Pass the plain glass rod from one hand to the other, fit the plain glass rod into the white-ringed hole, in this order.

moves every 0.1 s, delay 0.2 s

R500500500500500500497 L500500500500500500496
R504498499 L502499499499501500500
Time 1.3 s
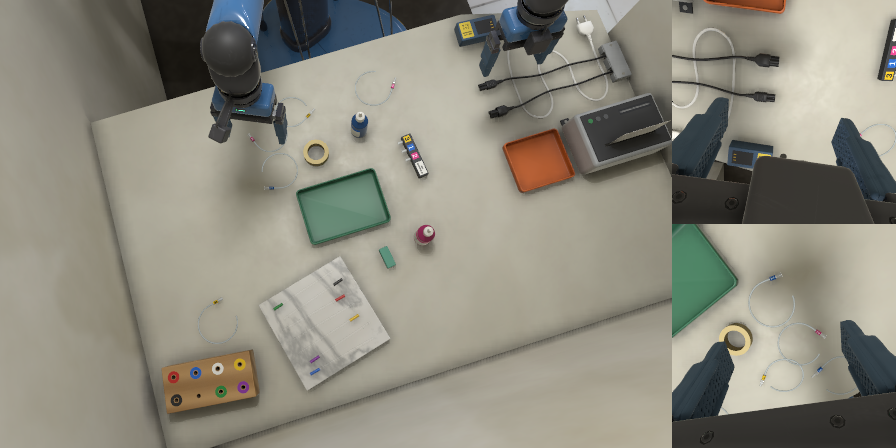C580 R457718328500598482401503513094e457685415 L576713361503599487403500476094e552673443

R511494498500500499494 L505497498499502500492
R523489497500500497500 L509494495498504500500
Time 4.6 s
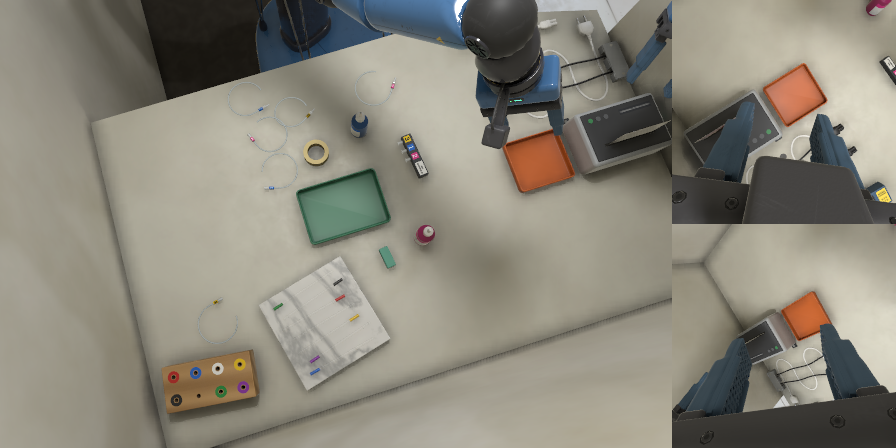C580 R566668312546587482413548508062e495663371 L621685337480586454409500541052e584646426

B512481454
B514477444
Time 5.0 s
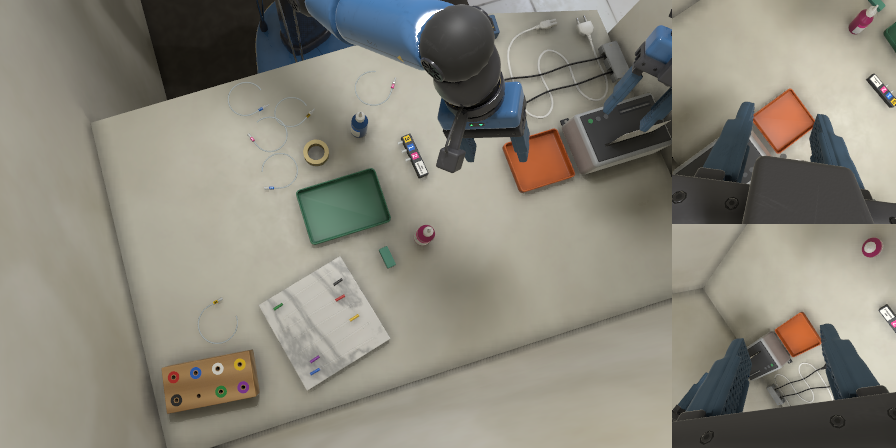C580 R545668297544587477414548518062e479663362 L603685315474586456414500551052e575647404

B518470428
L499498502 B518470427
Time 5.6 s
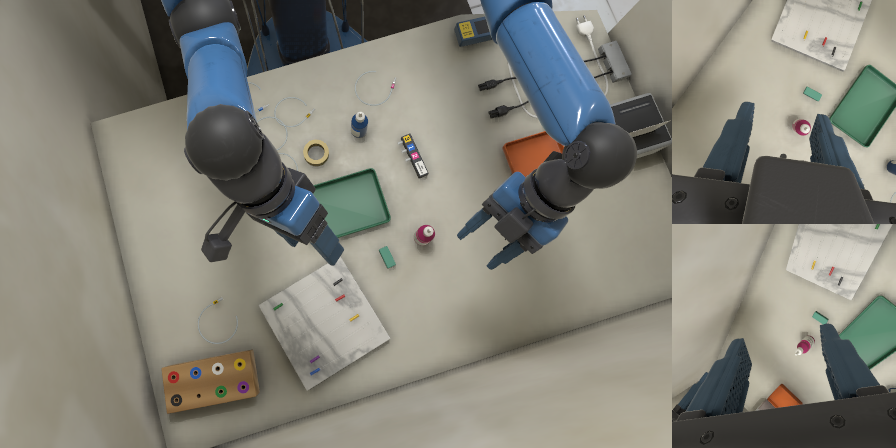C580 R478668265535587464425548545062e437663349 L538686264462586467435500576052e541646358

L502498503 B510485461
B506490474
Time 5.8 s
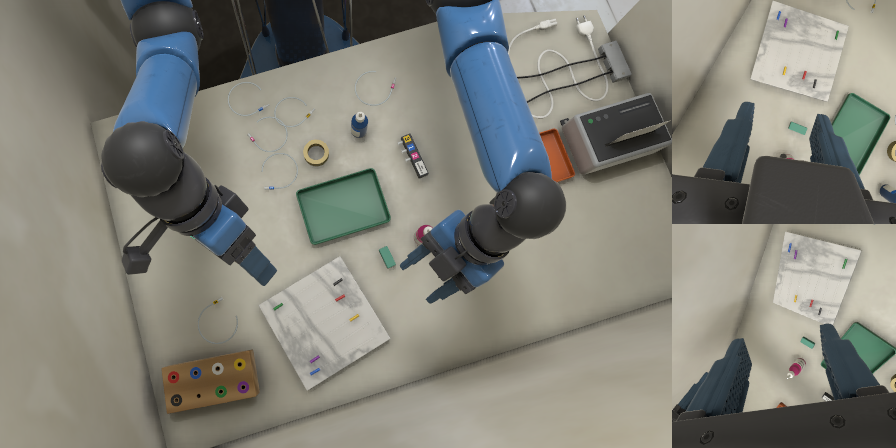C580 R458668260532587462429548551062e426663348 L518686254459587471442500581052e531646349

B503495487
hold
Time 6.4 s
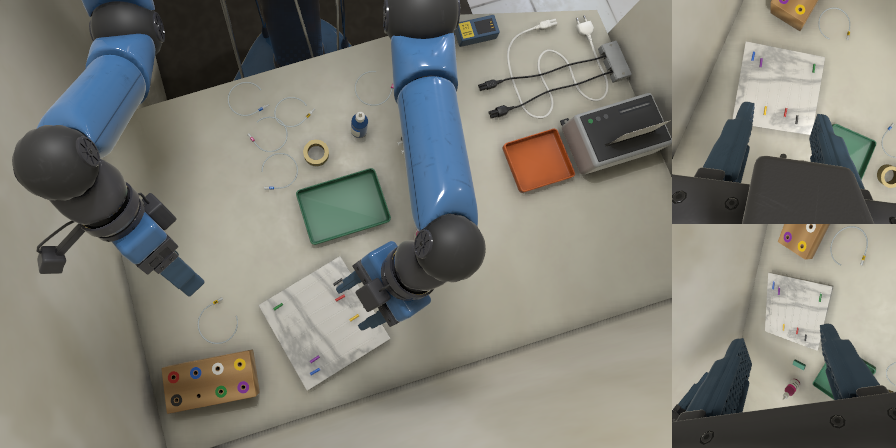C580 R444668259529587459432548556062e419663348 L504685249457586473447500585052e524646344

hold
hold
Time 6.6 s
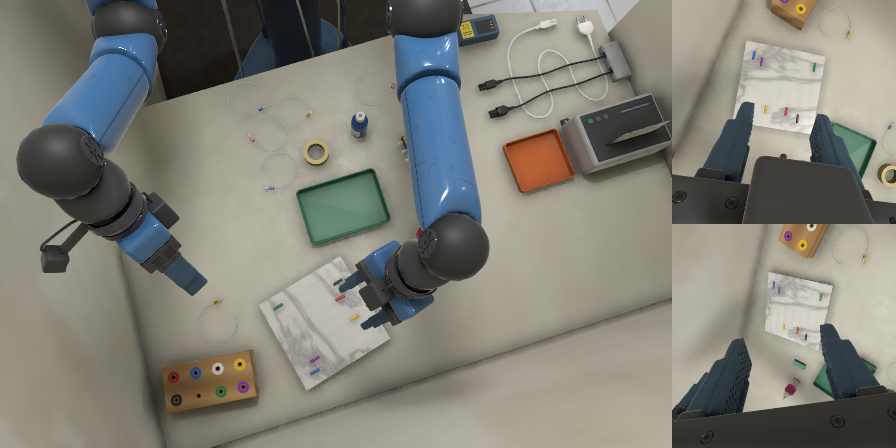C580 R444668259528587459432548556062e419663348 L504685249457586473447500585052e524646344

hold
hold
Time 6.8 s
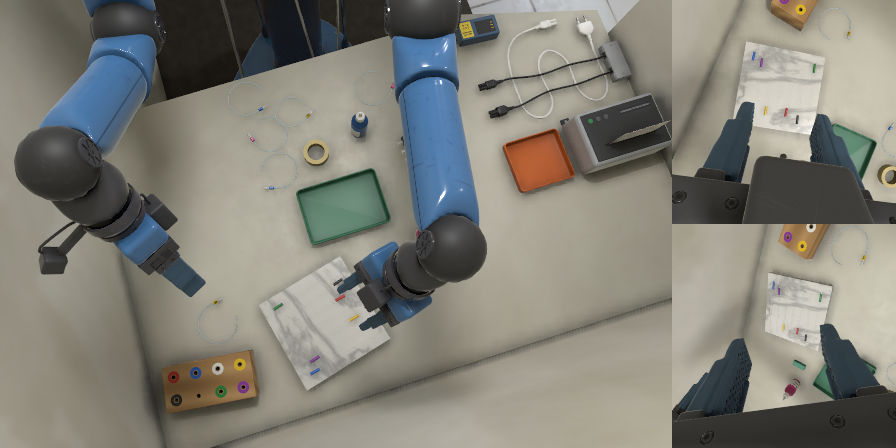C580 R443668259529587460432548556062e419663348 L503685249457587474447500585052e524646344

hold
R500503500e500504500 L500503500e500504500
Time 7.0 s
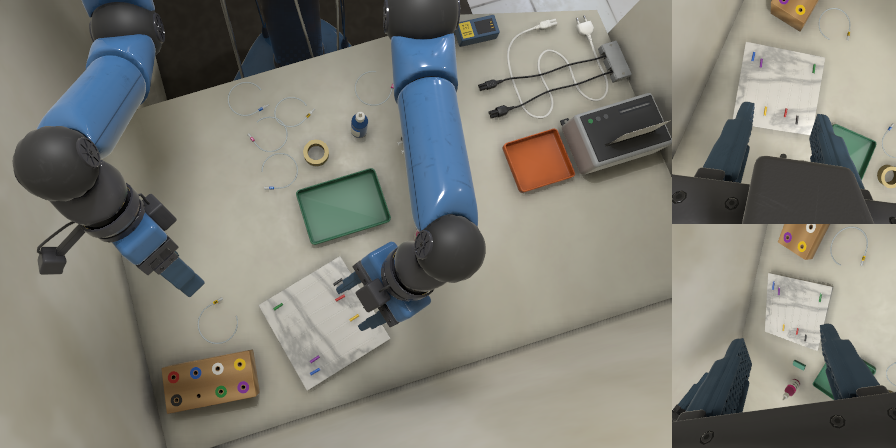C580 R444668259529587459432548556062e419663348 L503685249457587473447500585052e524646344

R499509500e500509500 L499509500e500509500
R499514500e500514500 L499514500e500514500
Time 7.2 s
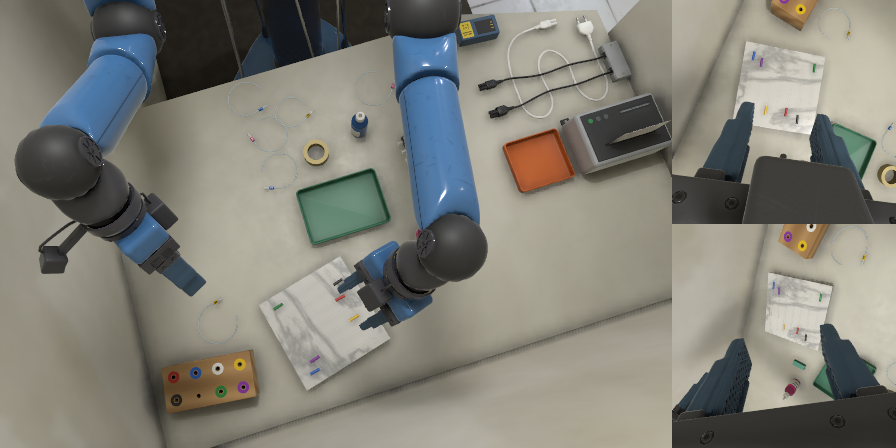C580 R444668259529587459432548556062e419664348 L504685249457586473447500585052e524647344

R500518500e500518500 L500518500e500518500
R500522500e500521501 L500522500e500521500
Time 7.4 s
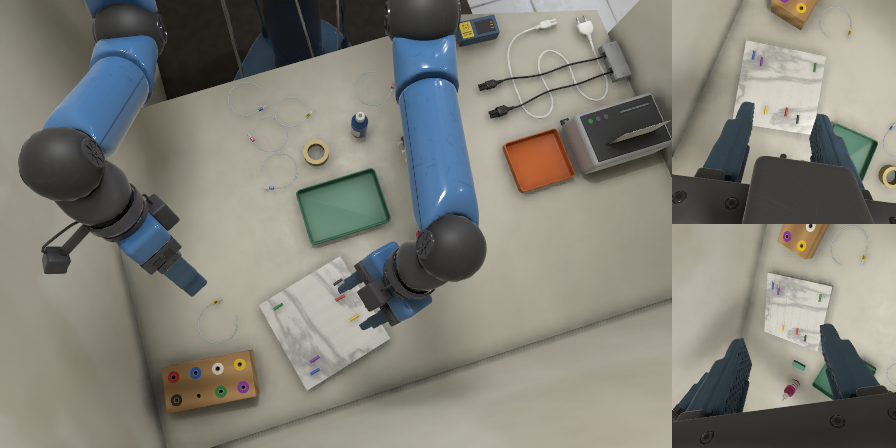C580 R444671259529587459432548556062e419667348 L503688249457586473447500585052e524650344

R501526500e500523502 L500526500e500522501
R500524500e500522502 L500523501e500521501
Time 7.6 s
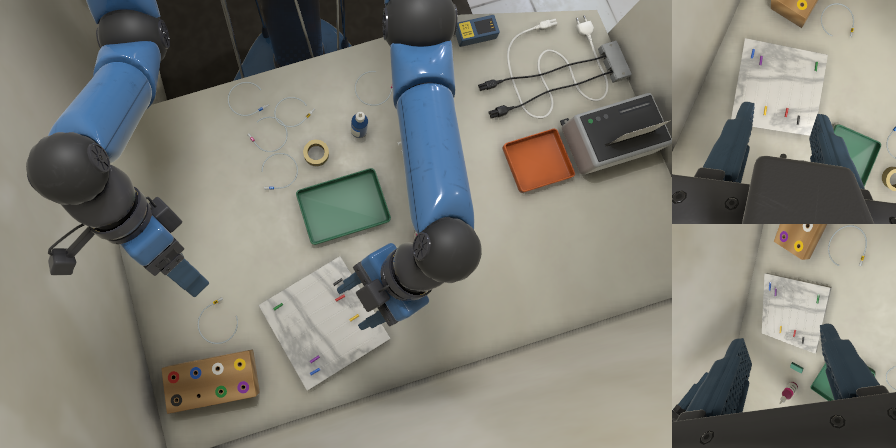C580 R444675259529587459432548556062e419672348 L503693249457587473447500585052e524655344

R500520501e500520501 L500520501e500520500
R499519501e500520500 L500519500e500519500
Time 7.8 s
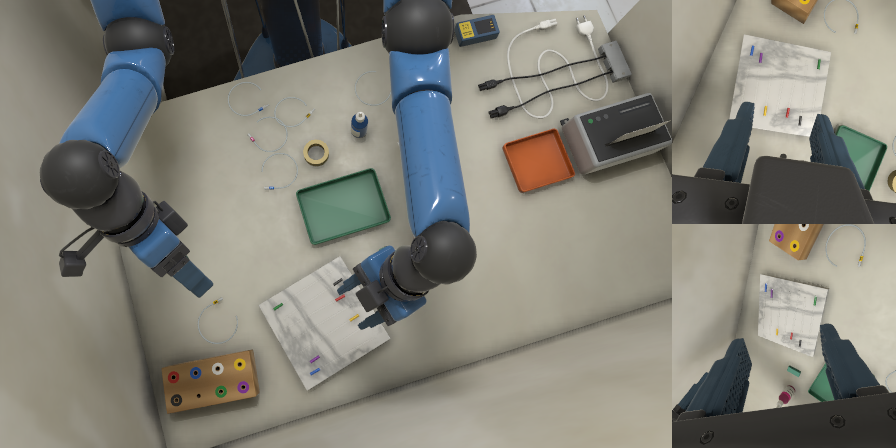C580 R444681259529587459432548556062e419677348 L503699249457587474447500585052e524659344

R500520501e500521500 L500520500e500520500
R500521500e500521500 L500520500e500521500
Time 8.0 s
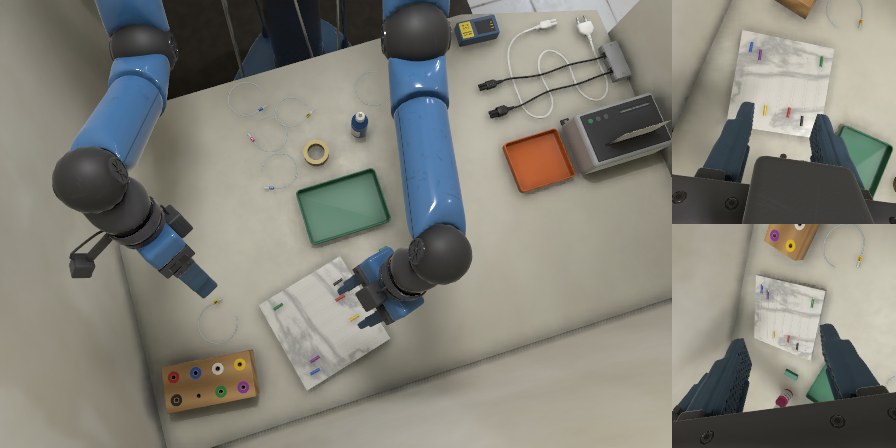C580 R444686259529587459432548556062e419681348 L503703249457587473447500585052e524664344

R500519500e500520499 L500519500e500521500
R500519500e500520500 L500519501e500521500
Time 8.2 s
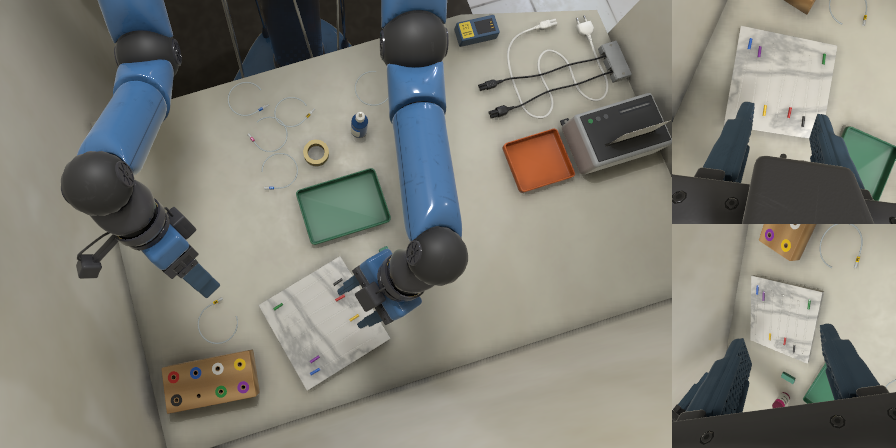C580 R444690259529587459432548556062e419686349 L503708249457587473447500585052e524668344

R500520501e500520500 L500520501e500521500
R500519501e500520500 L500520501e500520500
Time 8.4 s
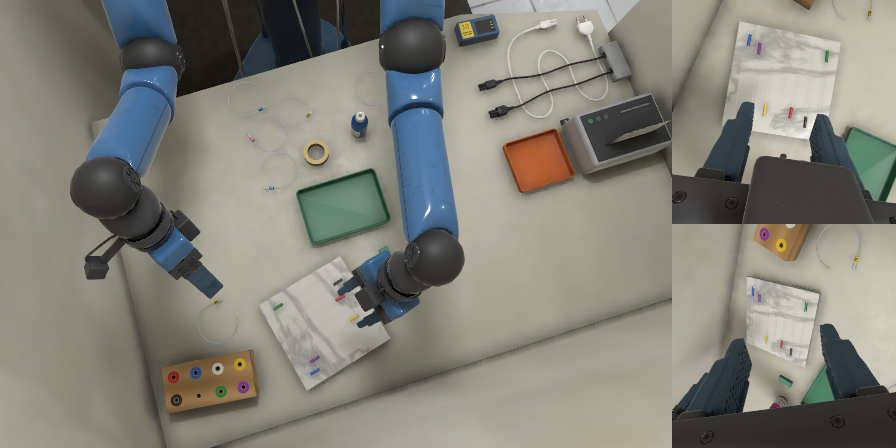C580 R444695259529587459432548556062e419690348 L503712249457586473447500585052e524673344

R500519501e500520500 L500519500e500519500
R500519500e500520500 L500519500e500520500
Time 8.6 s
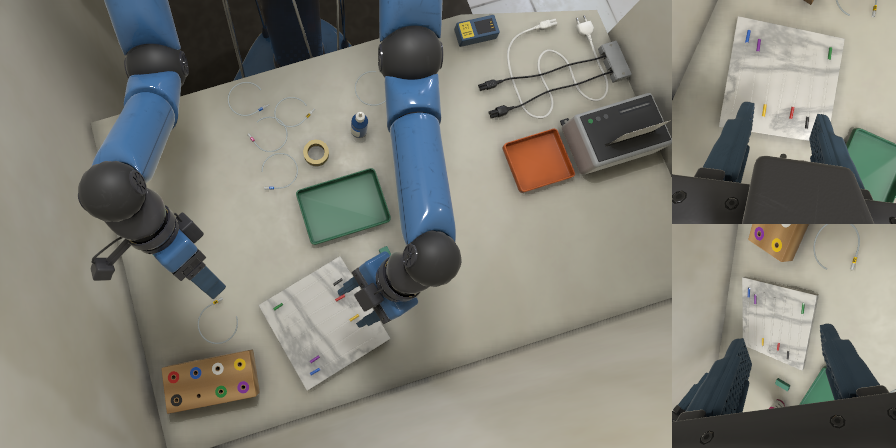C580 R444699259529587460432548556062e419695348 L503717249457587473447500585052e524677344

R500519500e500520500 L500519500e500520500
R500520500e500520500 L500520500e500520500
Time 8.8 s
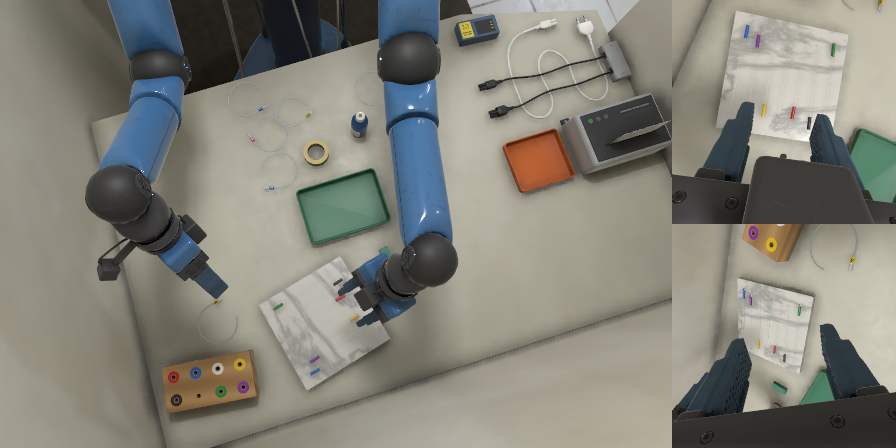C580 R444704259529587459432548556062e419699348 L503721249457586473447500585052e524682344

R500520500e500520500 L500520500e500520500
R500519501e500520500 L500519501e500520500
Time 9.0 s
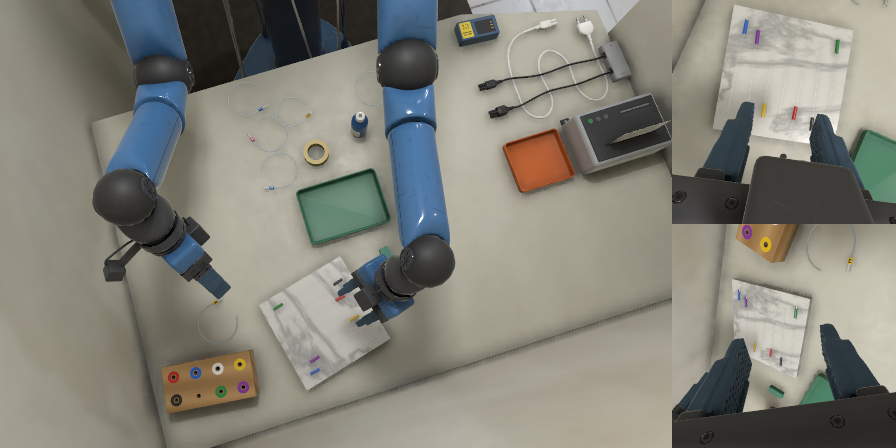C580 R444708259529587459432548556062e419703348 L503725249457586473447500585052e524686344

R500519501e500520500 L500518501e500520500
R500518500e500520499 L500518500e500520500
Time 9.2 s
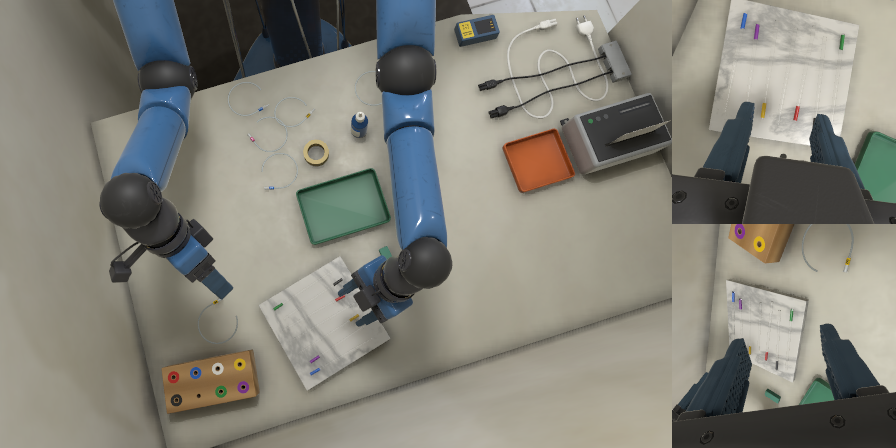C580 R444713259529587459432548556062e419708348 L503730249457587473447500585052e524691344

R500515500e500519497 L500515500e500520499
R500509500e500513498 L500510500e500514499
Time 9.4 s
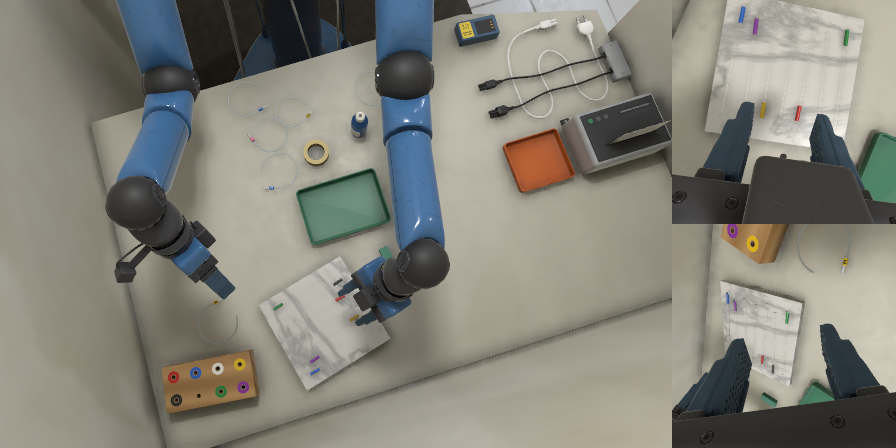C580 R444717259529587459432548556062e419712348 L503734249457586473447500585052e524695344

R500503500
hold
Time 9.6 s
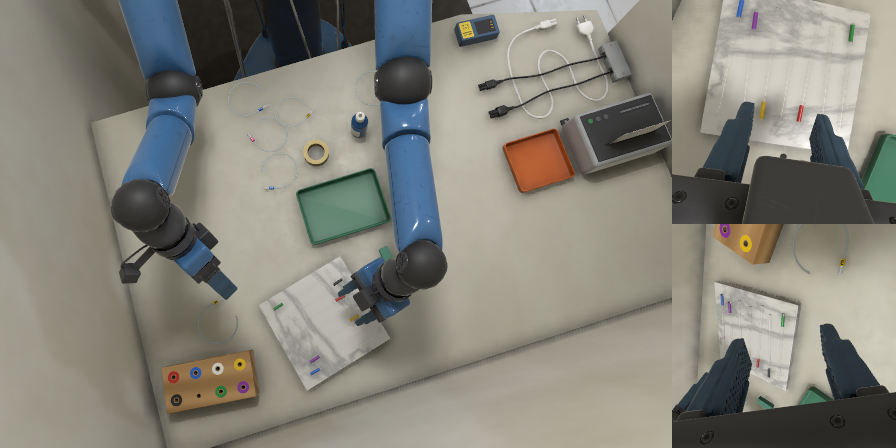C580 R444720259529587460432548556062e419716348 L503737249457587474447500585052e524699344

R500500501
hold
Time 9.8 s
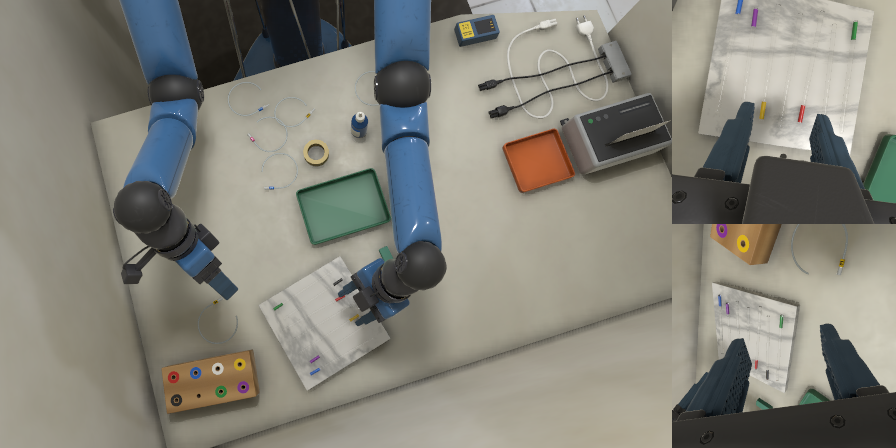C580 R444720259529587460432548556062e419716348 L503738249457587473447500585052e524699344

hold
L499504500500500500468
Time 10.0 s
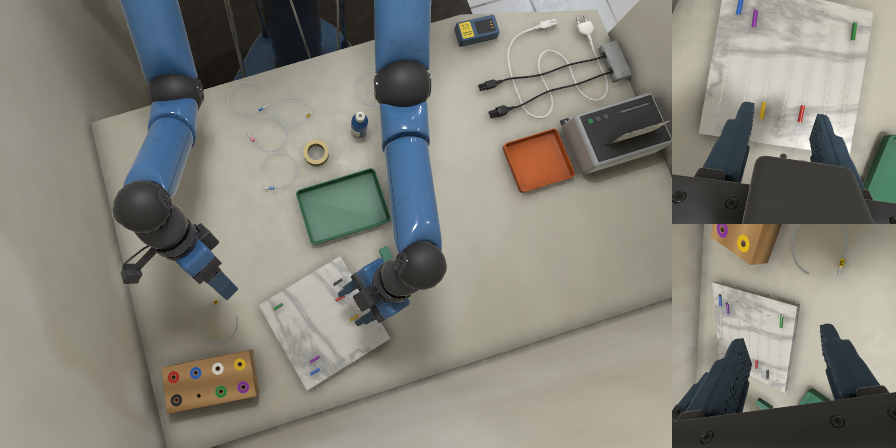C580 R444720259529587459432548556062e419716348 L503738249457586473447500585052e524699344

L498509500500500500463
L497515500
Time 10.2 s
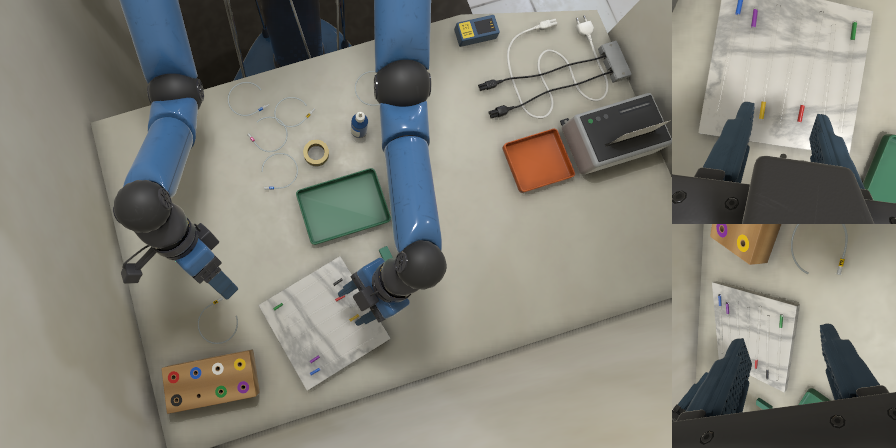C580 R444720259529587459432548556062e419716348 L503738249457586473447500585052e524699344

L496520500500501500462
L495521500
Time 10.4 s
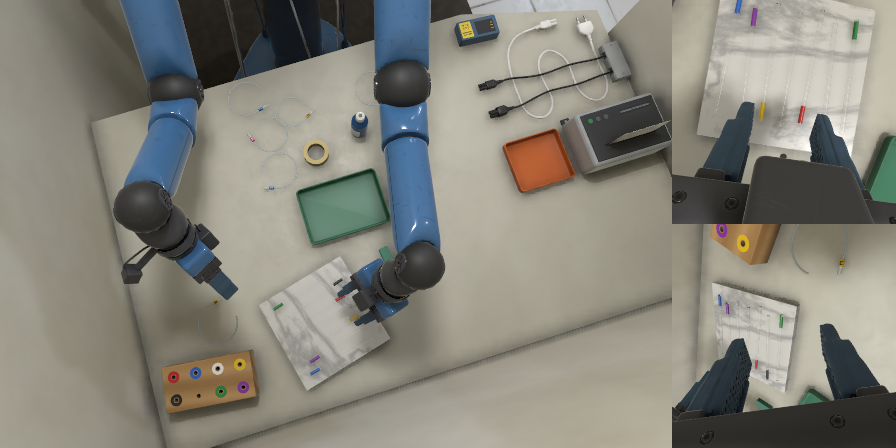C580 R444720259529587459432548556062e419716348 L503740249457587474447500585045e523699344

L496520499
L497517500
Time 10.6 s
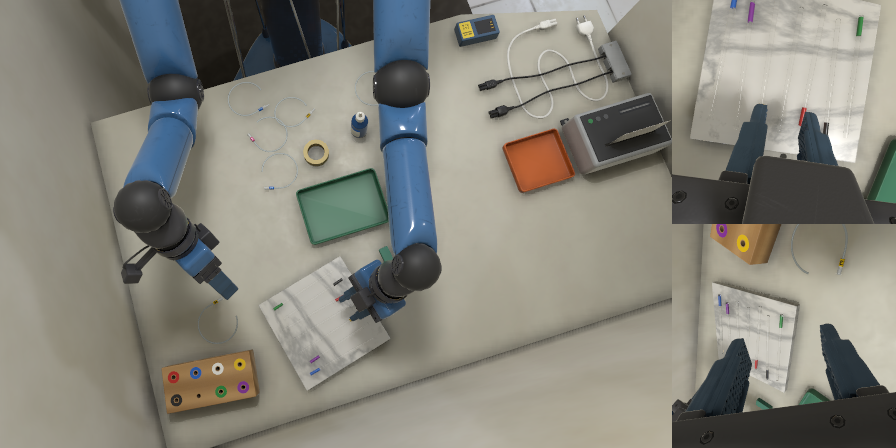C580 R444720259529587459432548556062e419716348 L502745249457587474448500585016e523699344

L499514500
L500512500
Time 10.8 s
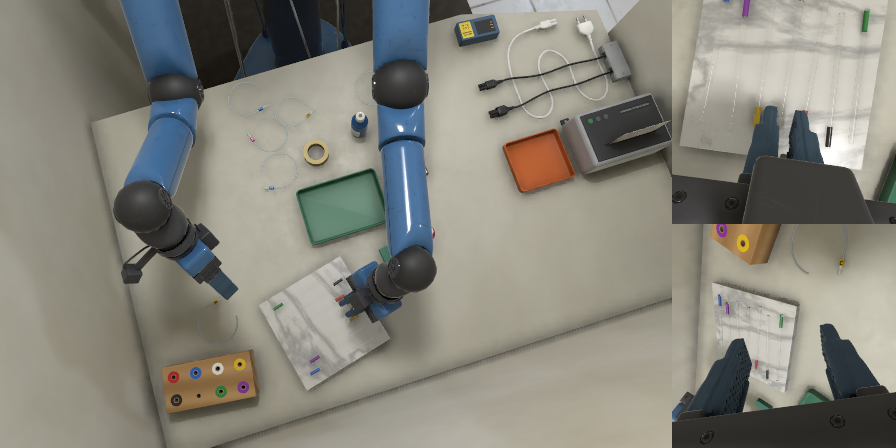C580 R444720259529587459432548556062e419716348 L501750249457587474448500585014e523699344

L500509500
L500506500
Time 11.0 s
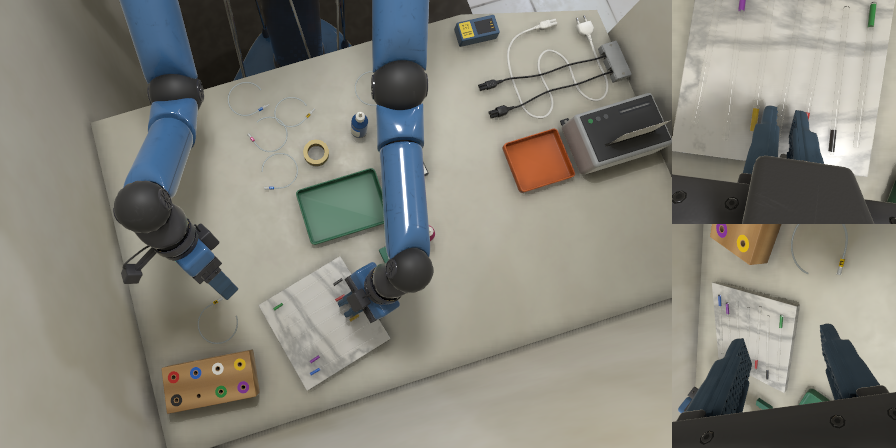C580 R444720259529587459432548556062e419716348 L501753249457587474448500585014e523699344

L500504500
L500502500
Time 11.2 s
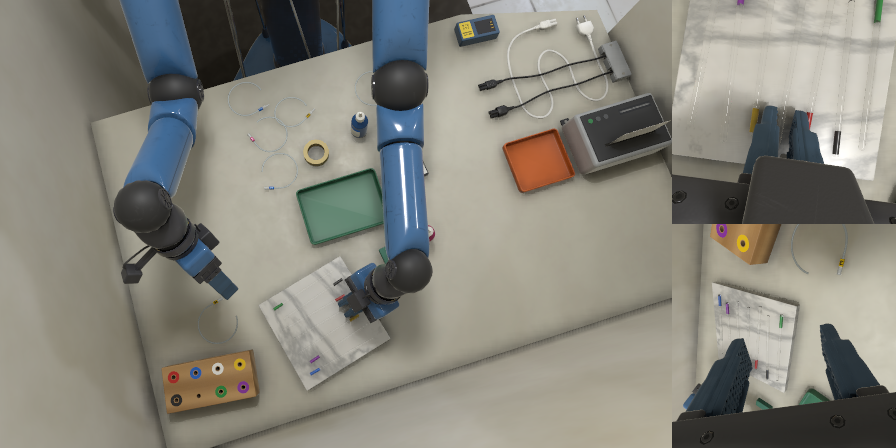C580 R444720259529587459432548556062e419716348 L501754249457586474448500585014e523699344

hold
hold
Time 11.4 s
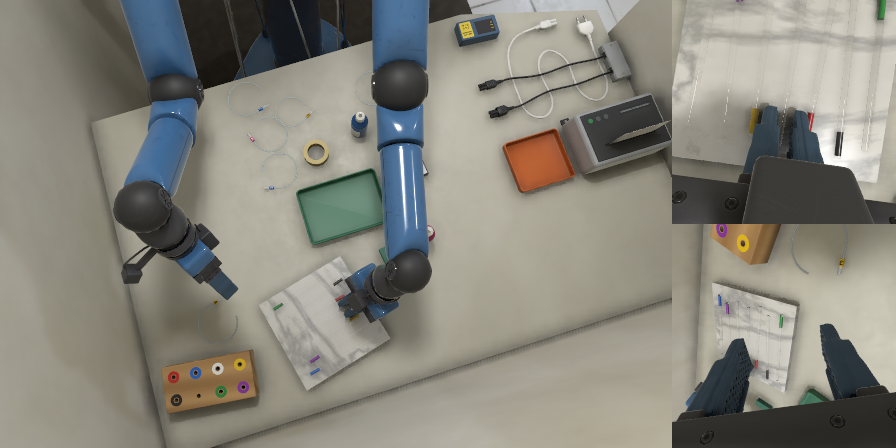C580 R444720259529587459432548556062e419716348 L501755248457586474448500585014e523699343

L500501501500501500486
hold
hold
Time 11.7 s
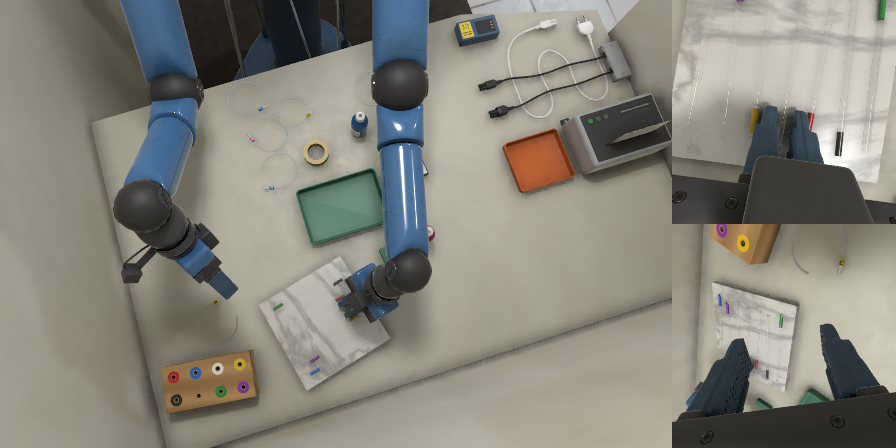C580 R444720259529587459432548556062e419716348 L501755248457586474448500585014e523699343

hold
hold
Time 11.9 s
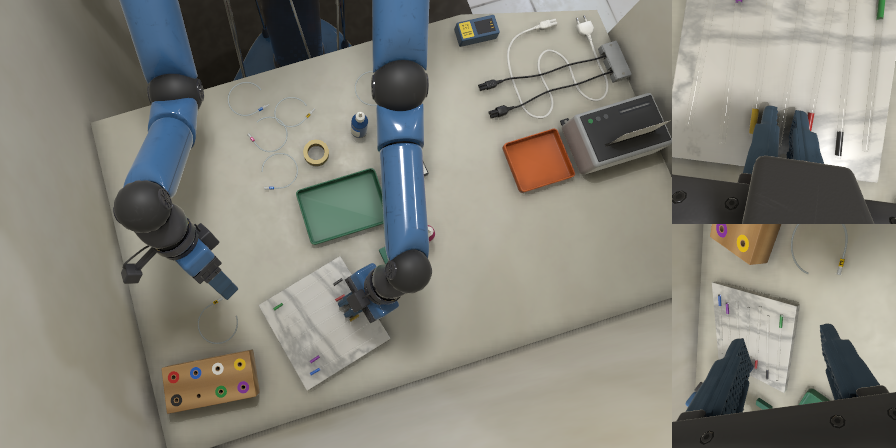C580 R444720259529587459432548556062e419716348 L501755248457586474449500586014e523699344

hold
R501500499500500500495
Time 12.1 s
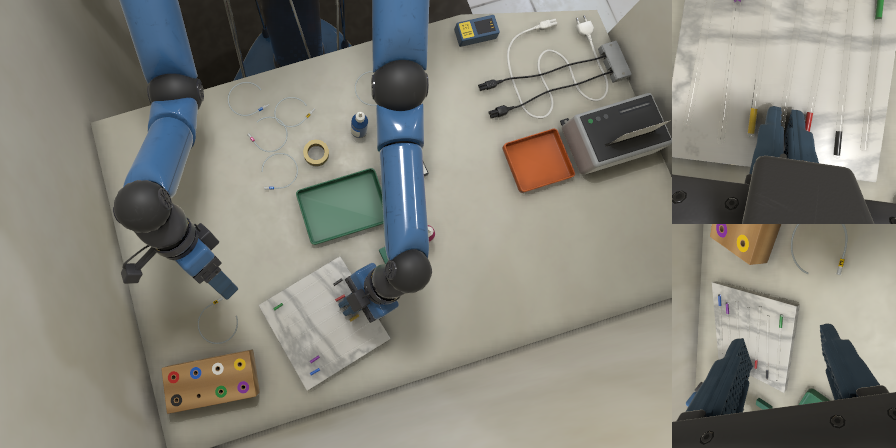C580 R444720259529587459432548556062e419716348 L501755249457586474449500586005e523699344

R505498499 L500497500
R510494498498500499491 L500491500
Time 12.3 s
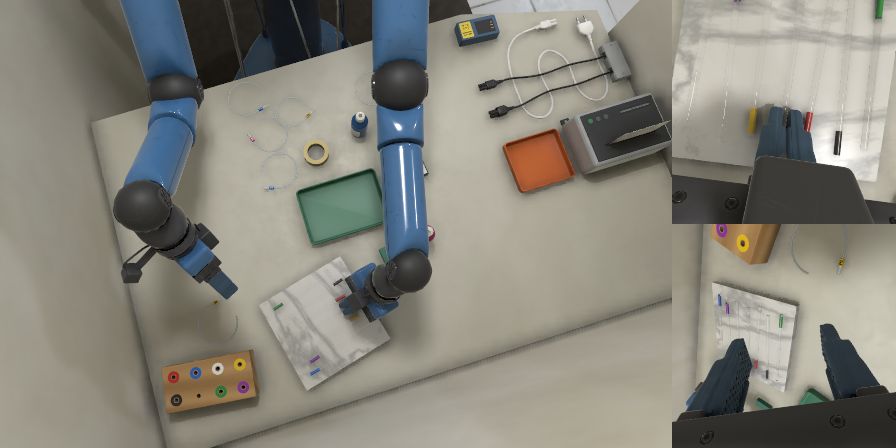C580 R444720259529587459432548556062e419716348 L501755249457586474449500586005e523699344

R518489496497500498500 L500482500
R526486495496500497497 L500474500501499501500
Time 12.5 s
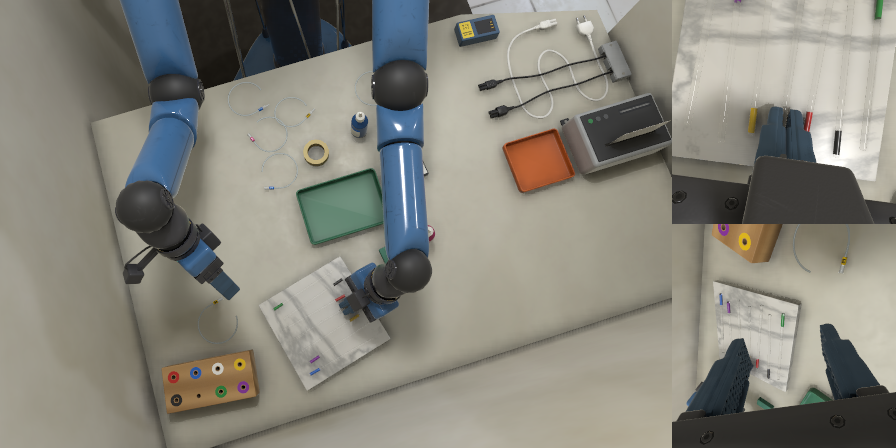C580 R446719259529586458433549555053e420715347 L501753249457586474449500586005e523699344

R530484494496501497500 L499466501502498503500
R531483493495501497497 L498460501504498505500
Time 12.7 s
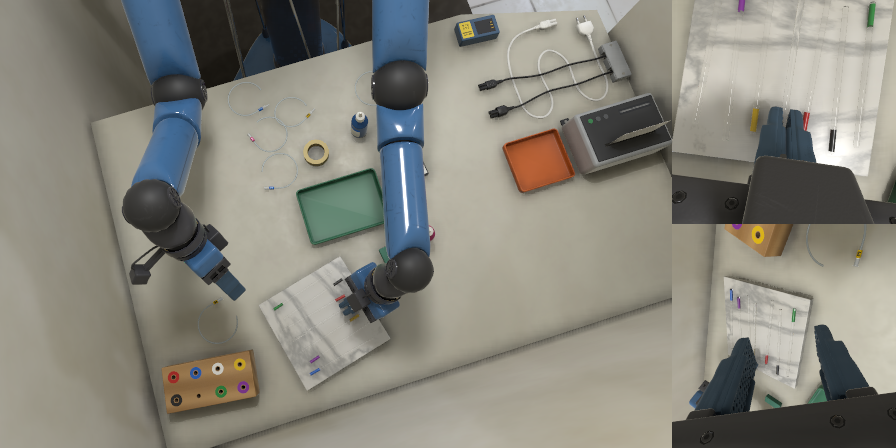C580 R451716257531584456434552554050e422714347 L501748249457586474448499585005e523699344

R531482493495500496500 L496456501506497509500
R531483493495500496497 L495454501508495512500
